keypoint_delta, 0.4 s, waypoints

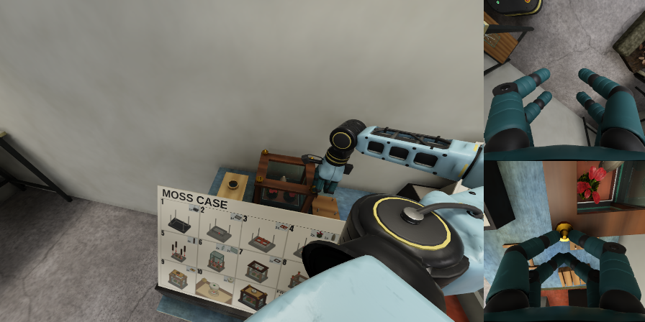R 270 491 378, -1 100 1, 28 -1 96, 9, tips 18 -12 129, 19 13 129, -19 4 131, -19 -6 130. L -552 402 -20, 0 100 1, -84 0 -55, 36, tips 19 26 131, 19 -26 131, -19 -26 131, -19 26 131. Base. Head -39 44. Camera 699, 0 69 72, 100 0 0

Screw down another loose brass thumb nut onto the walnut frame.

R492509491495499513510500484t500522488i500467480m500466472r500532475 L500500503503500501496500496t500500500i500500500m500500500r500500500 B500500500
